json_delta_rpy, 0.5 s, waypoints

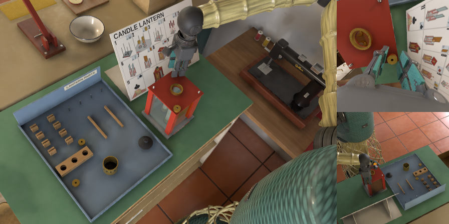R 638 -276 216, 0 0 -100, 80 -60 0, 33. Base. Camera 356 394 1056, 19 -50 -85, -79 -59 17

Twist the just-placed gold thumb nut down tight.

{"arm": {"position": {"x": 0.4, "y": 0.5, "z": 0.6}, "rotation": {"roll": 0.1, "pitch": 0.0, "yaw": 58.5}}, "base": {"forward": 0.1, "left": 0.0, "turn_left": 0.0}}
